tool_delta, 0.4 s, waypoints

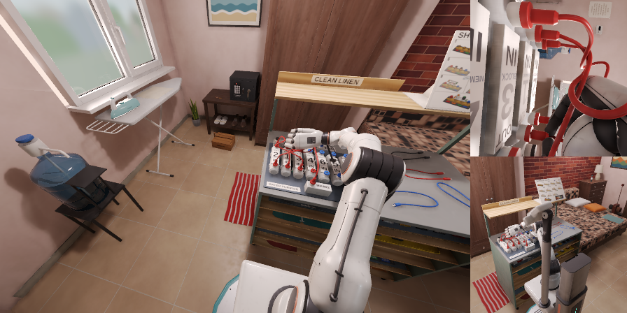R 310 576 733, -33 53 78, -94 -13 -31, 0, tips 22 53 155, 26 76 156, 9 64 90, -15 61 80, -31 59 73. Base. Head 14 43. Camera 1540, 0 69 73, 100 0 0

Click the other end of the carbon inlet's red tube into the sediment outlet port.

R501500499500500500500t507530481i507471479m500500501r500500500l501500500 B500500500
